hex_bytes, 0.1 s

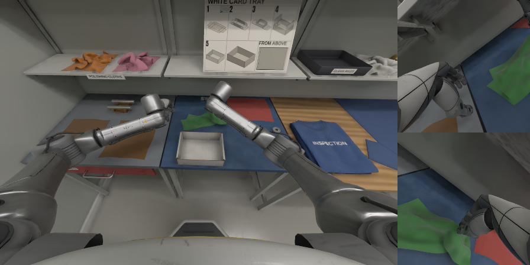R 93 541 632, 0 100 3, 3 -3 100, 0, tips 17 42 135, 18 56 136, 7 48 68, -11 47 60. L -177 544 589, 1 99 14, -4 14 -99, 54, tips 13 -16 134, 24 -86 135, 6 -86 135, -12 -86 132. Base. Head 0 50. Camera 630, 0 77 64, 100 0 0

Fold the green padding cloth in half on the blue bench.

7FC80A7EE800800800FFF8008008008008008008008008008008008008008008008008008007A5800800800800800800800800800800800800800800800800800
